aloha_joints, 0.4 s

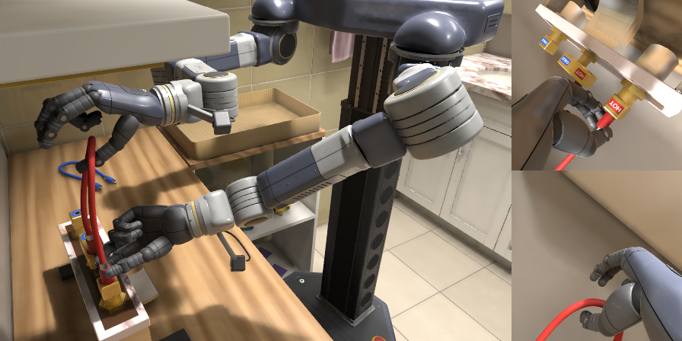R joints -3 88 -83 68 -6 -78 84, 695 64 1190, 81 -10 -57, 57 -7 82, 44, tips 15 17 124, 24 76 125, 7 76 125, -10 41 66, -21 39 60. L joints 29 97 -127 86 -30 -34 37, 690 99 1009, 99 16 -1, -15 94 32, 11, tips 21 -34 124, 23 -62 127, 7 -56 124, -10 -40 60, -21 -40 55. Torso joints 578. Base. Camera 805 582 1432, -55 -66 -50, -77 64 0
[0.498, 1.685, -2.221, 1.499, -0.517, -0.588, 0.643, 0.11, 0.021, -0.034, 0.124, 0.023, -0.062, 0.127, 0.007, -0.056, 0.124, -0.010, -0.040, 0.060, -0.021, -0.040, 0.055, -0.056, 1.530, -1.440, 1.194, -0.104, -1.356, 1.472, 0.46, 0.015, 0.017, 0.124, 0.024, 0.076, 0.125, 0.007, 0.076, 0.125, -0.010, 0.041, 0.066, -0.021, 0.039, 0.060, 0.578, 0.000, 0.000, 0.000]

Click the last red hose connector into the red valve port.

[0.497, 1.684, -2.221, 1.498, -0.519, -0.587, 0.643, 0.32, 0.014, -0.025, 0.124, 0.024, -0.069, 0.125, 0.007, -0.070, 0.125, -0.010, -0.040, 0.065, -0.021, -0.039, 0.059, -0.056, 1.530, -1.440, 1.196, -0.104, -1.358, 1.472, 0.46, 0.015, 0.017, 0.124, 0.023, 0.076, 0.126, 0.007, 0.076, 0.125, -0.010, 0.041, 0.066, -0.021, 0.039, 0.059, 0.578, 0.000, 0.000, 0.000]
